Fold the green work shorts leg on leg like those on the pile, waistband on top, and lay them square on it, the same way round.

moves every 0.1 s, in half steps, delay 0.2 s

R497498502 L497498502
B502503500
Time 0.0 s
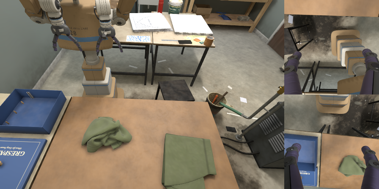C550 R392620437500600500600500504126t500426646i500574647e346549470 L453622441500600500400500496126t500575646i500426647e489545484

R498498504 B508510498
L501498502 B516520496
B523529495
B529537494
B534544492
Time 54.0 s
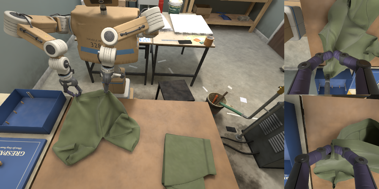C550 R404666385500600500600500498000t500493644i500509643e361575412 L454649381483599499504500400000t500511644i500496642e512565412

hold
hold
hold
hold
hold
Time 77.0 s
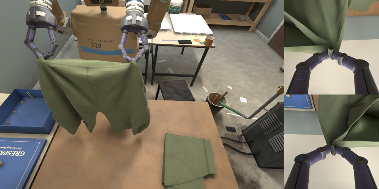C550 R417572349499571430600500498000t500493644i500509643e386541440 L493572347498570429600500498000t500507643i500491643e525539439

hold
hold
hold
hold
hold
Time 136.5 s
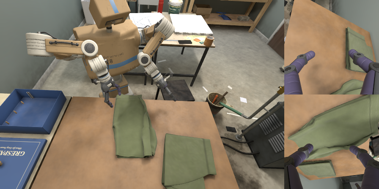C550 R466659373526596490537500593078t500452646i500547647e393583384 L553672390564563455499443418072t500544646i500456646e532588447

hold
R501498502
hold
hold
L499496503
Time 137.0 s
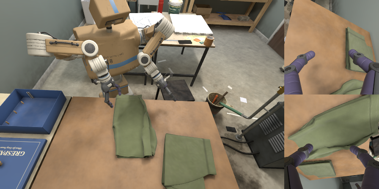C550 R466659373526596490537500593079t500452646i500547647e394583384 L553672390564563455499443418072t500544646i500456646e532588447

R499488503e505504492 L499488503e511502498
R499474503e506502484 L499472503e521498496
R502458503e507494481 L499458503e527488497
R500448504e509486485 L499448503e525480498
R499440503e510478489 L499442503e519472500
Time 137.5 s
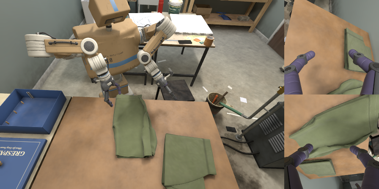C550 R466655373526596490537500593079t500452646i500547647e394583383 L553668390564563455499443418072t500544646i500456646e534588447

R499446503e509476492 L501446502e510466501
R499454503e509476492 L499454503e502464499
R499458503e509476492 L499458503e499464498
R499456503e509476492 L499456503e500462500
R499454503e510474494 L499454503e500462500
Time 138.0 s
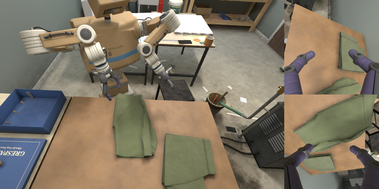C550 R466642373526596490537500593079t500452646i500547647e395578380 L553655390564563455499443418072t500544646i500456646e538579447

R499464503e508474495 L499462503e501466497
R499478503e505478497 L499478503e498478494
hold
hold
R499498503
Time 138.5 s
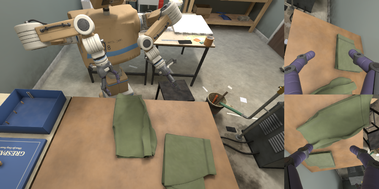C550 R466634373526596490537500593079t500452646i500547647e396571379 L553647390564563455499443418072t500544646i500456646e538569447

hold
hold
B498499500
B493495500
B485489500
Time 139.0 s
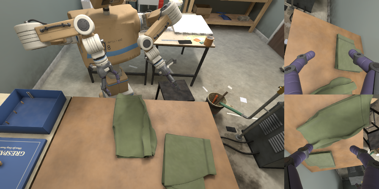C550 R466634373526596490537500593079t500452646i500547647e396571379 L553647390564563455499443418072t500544646i500456646e538569447

B477484499
B469478499
B462473499
B456470499
B452466498
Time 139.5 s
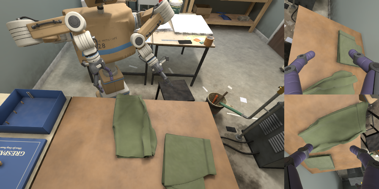C550 R451634381526596490537500593079t500452646i500547647e381570387 L538647398564563455499443418072t500544646i500456646e523569455

B448463498
B445461498
B442460498
B443460498
B445461498
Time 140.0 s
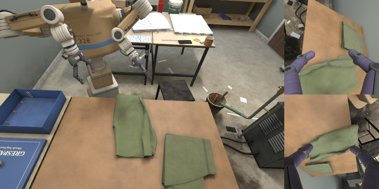C550 R425634395526596490538500593079t500452646i500547647e358570399 L512647411563563455498443418072t500544646i500456646e500569467

B448463498
B451466498
B456469498
B462473499
B469478499
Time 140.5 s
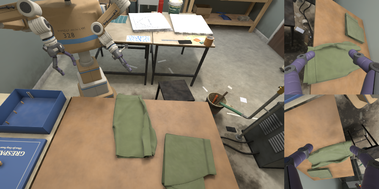C550 R394634411526596490539500592079t500452646i500547647e327571416 L481647426563563454498443418072t500544646i500456646e470569482

B477484499
B485489499
hold
hold
hold
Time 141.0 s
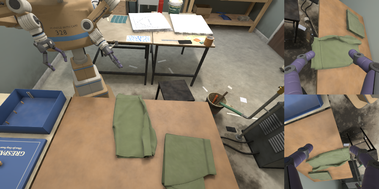C550 R380634419526596489539500592079t500452646i500547647e310571425 L467647434563563454497443418072t500544646i500456646e453569491

hold
hold
hold
hold
hold
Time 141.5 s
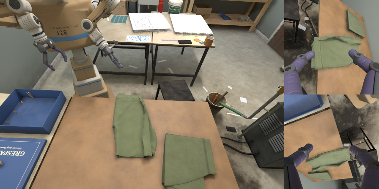C550 R380634419526596489539500592079t500452646i500547647e310570425 L467647434563563454497443418072t500544646i500456646e453569491

L505528504497500499500e489512490
L510558505t500499500i500502500e480524480
L514574503496498498500i500501500e483542473
L514574503494498499500i500501500e492558472
L514578503493498497500t500495500i500507500e496566474
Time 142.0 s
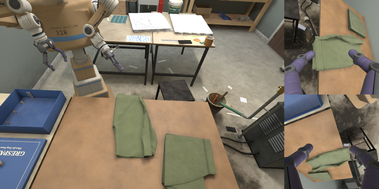C550 R380634419526596489539500592079t500452646i500547647e310570425 L469655434563562454497442419071t500544646i500457646e451571489

L514574503492498498500t500499500i500501500
L511576502491498496500t500495500i500506500
L509572504490498495500t500500501i500499500
L508572502490496495500
L508566502489496498500t500501500
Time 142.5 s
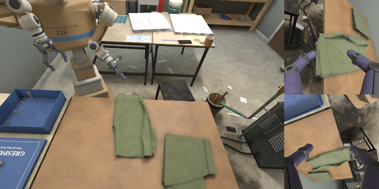C550 R380634418526596489539500592079t500452646i500547647e310571425 L472675433566557451498437423062t500540646i500461646e449588482

L504564500488496496500e502588499
L504560500485496495500e509594506
L506558498485494495500e502590511
L504552495485494495500e491582513
L503548493484494494500e484578515
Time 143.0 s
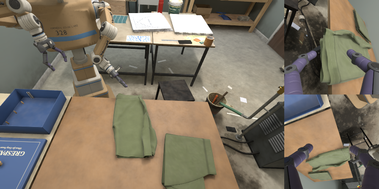C550 R380634418526596489539500592079t500452646i500547647e310570425 L474693432571549449498429430064t500541646i500460646e447610481

L502544492482494495500t500499500i500502500e481574519
L500538493482494495500i500501500e480566520
L501532494485494495500e480558520
L501518497491496496500e487536513
L500504500
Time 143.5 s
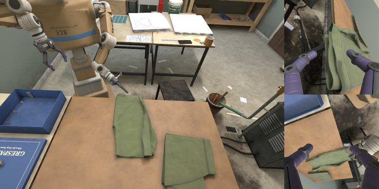C550 R380634418526596489539500592079t500452646i500547647e310570425 L475706430577537448498419441063t500540646i500461646e441633486

L499498503
hold
hold
hold
L499496503
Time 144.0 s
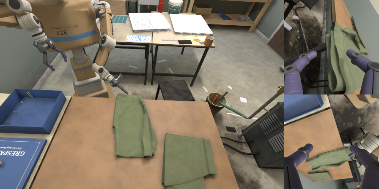C550 R380634418526596489539500592079t500452646i500547647e310570425 L475707429577535447498418443063t500540646i500461646e441634487

hold
hold
L502502496t500504500i500496500
L505508490t500506500i500494500
L508510486t500506500i500494500e496512505
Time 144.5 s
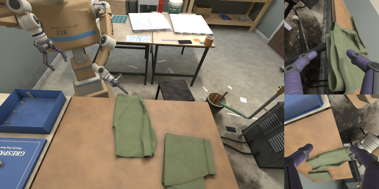C550 R380634418526596489539500592079t500452646i500547647e310570425 L475707429577535447498418443063t500540646i500460646e441634487

L508508483t500504500i500495500e500510504
L512506481e500510504
L510502479e498508504
L513498475e498506504
L515496471e496508505
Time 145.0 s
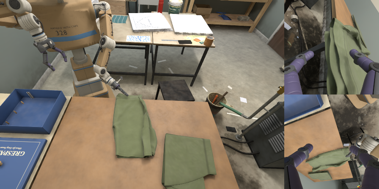C550 R380634418526596489539500592079t500452646i500547647e310571425 L478710423578535448498418442077t500547646i500453646e440637488

L519496467e493514507
L520496464e486518509
L516494469e484520508
L510492479t500499500i500502500e486514509
L505488492i500501500e506498501
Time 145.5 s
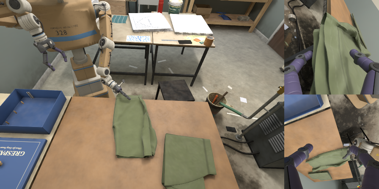C550 R380634418526596489539500592079t500452646i500547647e310570425 L483710415578535448498418442077t500547646i500453646e438640489

L503482505
L502476511t500494500i500509500
L502470511t500496500i500505500
L499470510t500496500i500504500e532474494
L501468509t500493499i500510499e531478497
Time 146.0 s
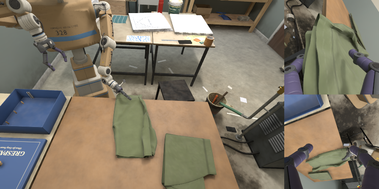C550 R380634418526596489539500592079t500452646i500547647e310570425 L483706414577535447498418443069t500543646i500458647e441638488

L501468509t500496500i500503500
L500470507t500493499i500511499
L500474507t500498500i500501500
L500480507t500493500i500510499
Lt500501501i500497501
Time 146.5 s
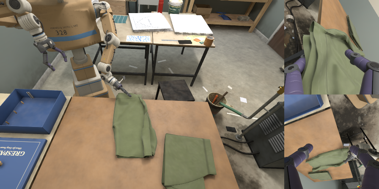C550 R380634418526596489539500592079t500452646i500547647e310570425 L483699415577535447498418443051t500535645i500467646e449630487

hold
Li500494501
Lt500498500i500501500
L499496503t500494499i500509499
Lt500498500i500503500
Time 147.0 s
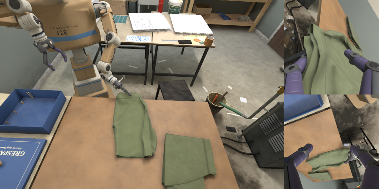C550 R380634418526596489539500592079t500452646i500547647e310570425 L483698415577535447498418443054t500535646i500464647e450629487

hold
Lt500499500i500501500
L500496500t500495499i500507498
Lt500499500i500501500
L500498500t500500501i500501500
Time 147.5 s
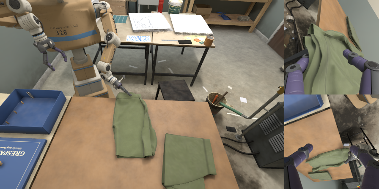C550 R380634418526596489539500592079t500452646i500547647e310570425 L483698415577535447498418443046t500531646i500469647e450629487

Lt500501501i500498501
hold
hold
hold
Li500501500
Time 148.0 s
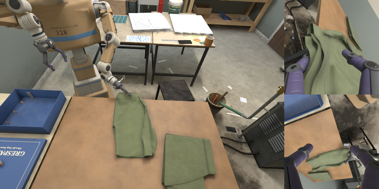C550 R380634418526596489539500592079t500452646i500547647e310570425 L483698414577535447498418443044t500530647i500470647e449630487

Lt500499500
L499498506t500495499i500507499
L500500507i500505500
L500502507t500493498i500509498
L500502507t500487496i500519494
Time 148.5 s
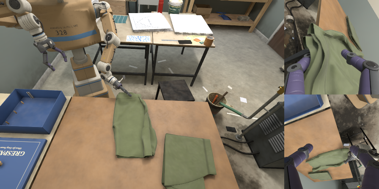C550 R380634418526596489539500592079t500452646i500547647e310570425 L483698415577535447498418442036t500526646i500473647e449630487

L500500507t500498500i500505499
L500500507t500492498i500513496
L500502507t500502502i500498502
L499502506t500494499i500510498
L499500506t500503502i500497502
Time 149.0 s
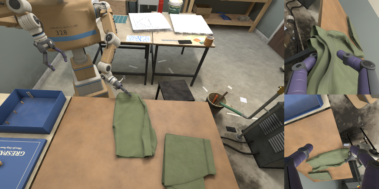C550 R380634418526596489539500592079t500452646i500547647e310570425 L484700416577535447498418442013t500517644i500487643e450631487

L500500507t500493498i500509497
L500502507t500499502i500497503
Lt500495499i500508498
L499498506t500487495i500520491
Lt500484492i500525487
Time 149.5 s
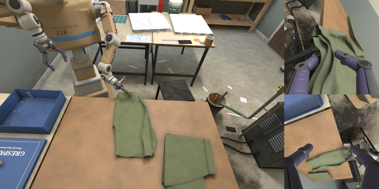C550 R380634418526596489539500592079t500452646i500547647e310570425 L484701417577535447498418442008t500514645i500489645e449631487

Lt500479489i500529482
Lt500478488i500531481
Lt500477488i500531480
hold
Lt500477487
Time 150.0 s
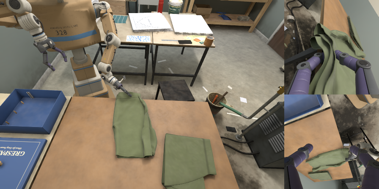C550 R380634418526596489539500592079t500452646i500547647e310570425 L484701417577535447498418442002t500512644i500493644e450631488

hold
hold
L499478498506502498500
L500460496512504500500
L500446493516504499500
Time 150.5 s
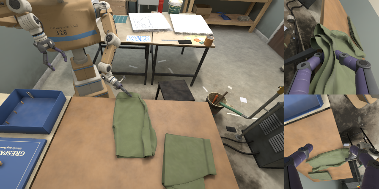C550 R380634418526596489539500592079t500452646i500547647e310570425 L484701417577536447498418442002t500511644i500493644e450631488

L501446494518504498500
L500444493518504498500
L500442493518504498500
L500440493519504497500
L500440493519504497500
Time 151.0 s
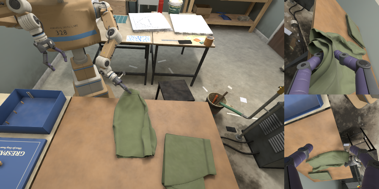C550 R380634418526596489539500592079t500452646i500547647e310570425 L483688414575543450494428431002t500511644i500493644e454621485

L500442493519504497500
L500444493518504498500
L500448493516504499500
L500452496516504499500
L499470498
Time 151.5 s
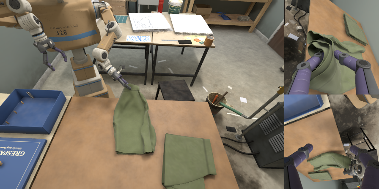C550 R380634418526596489539500592079t500452646i500547647e310570425 L484674411574549454490441420002t500511644i500493644e455610483

hold
L499496503
hold
hold
hold
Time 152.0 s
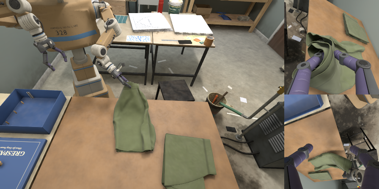C550 R380634418526596489539500592079t500452646i500547647e310570425 L484669410573552456489445417002t500511644i500493644e454606483

hold
hold
hold
hold
hold
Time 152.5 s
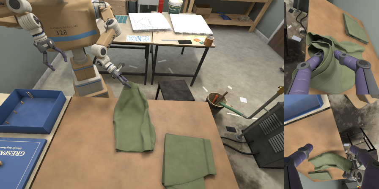C550 R380634418526596489539500592079t500452646i500547647e310570425 L484669410574552456489445417002t500511644i500493644e454606483

hold
hold
hold
hold
hold
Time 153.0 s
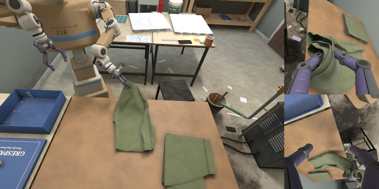C550 R380634418526596489539500592079t500452646i500547647e310570425 L484669410574552456489445417002t500511644i500493644e454606483

hold
L499492503502502499500
L498474501508506497500
L498454497514510496500
L497442492516512495500
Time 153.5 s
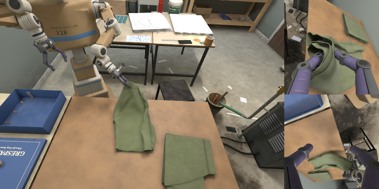C550 R380634418526596489539500592079t500452646i500547647e310570425 L484669410573552456488446416002t500511644i500493644e454606483

L496438490517512494500
L496436490517514494500
L495432492517514494500
L496430493517514494500
L495430492517514494500
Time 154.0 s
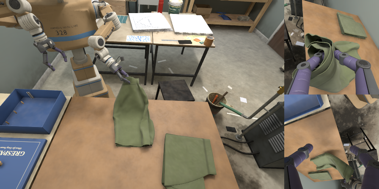C550 R380634418526596489539500592079t500452646i500547647e310570425 L483654407571555455475460412002t500511644i500493644e454596483

L495430492517514494500
L493428493516514492500
L492426495516514492500
L492424495515514490500
L492426495515514490500
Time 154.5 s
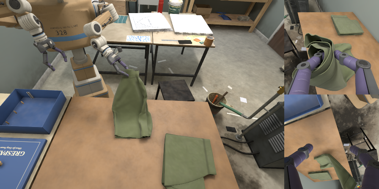C550 R380634418526596489539500592079t500452646i500547647e310570425 L482636404569558455462476411002t500511644i500493644e451585484

L492422495512514490500
L491424496511516491500
L492424498509518492500
L492424498507520493500
L492424498505522492500
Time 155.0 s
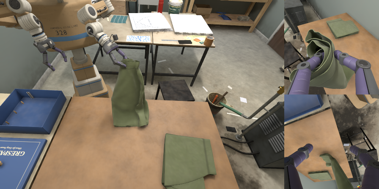C550 R380634418526596489539500592079t500452646i500547647e310570425 L479615401567558453447492416002t500511644i500493644e444573486

L490428499503524493500
L490428499501524494500
L491430501502522496500
L488430500501524497500
L488430500501524497500
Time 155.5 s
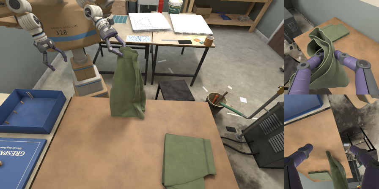C550 R380634419526596489539500592079t500452646i500547647e310570425 L477597399559556442431498428002t500511644i500493644e446564492

L489434502500524496500
L490438504498522497500
L490442504497520499500
L495462503500514500500i500531480
L497484502499506498500
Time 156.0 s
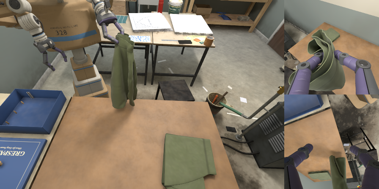C550 R380634418526596489539500592079t500452646i500547647e310570425 L474582398549555432419500442002t500511644i500493644e448557497

hold
hold
hold
hold
L500498507
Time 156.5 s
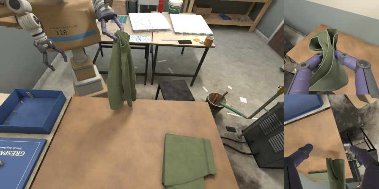C550 R380634418526596489539500592079t500452646i500547647e310570425 L473579398546554430416500445002t500512644i500493644e448556498

hold
L500498507
L499498506
hold
hold
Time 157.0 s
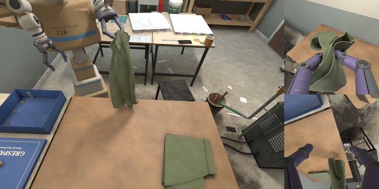C550 R380634418526596489539500592079t500452646i500547647e310570425 L474579398546554430416500445002t500512644i500493644e449556499

hold
hold
hold
hold
hold
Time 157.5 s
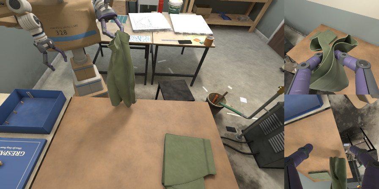C550 R380634418526596489539500592079t500452646i500547647e310570425 L474579398546554430416500445002t500512644i500493644e449556499

hold
hold
hold
hold
hold
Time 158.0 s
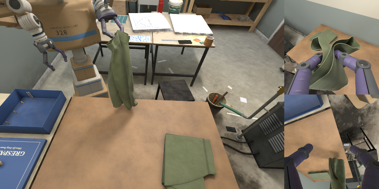C550 R380634418526596489539500592079t500452646i500547647e310570425 L474579398546554430416500445002t500512644i500493644e449556499

hold
hold
hold
hold
hold
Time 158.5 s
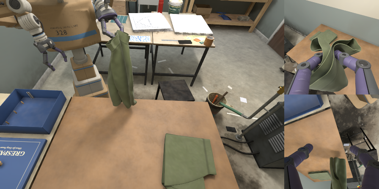C550 R380634418526596489539500592079t500452646i500547647e310570425 L474579398546554430416500445002t500512644i500493644e449556499

hold
hold
hold
hold
hold
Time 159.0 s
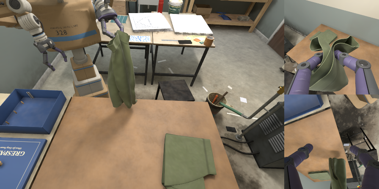C550 R380634418526596489539500592079t500452646i500547647e310570425 L474579398546554430416500445002t500512644i500493644e449556499

hold
hold
hold
hold
hold
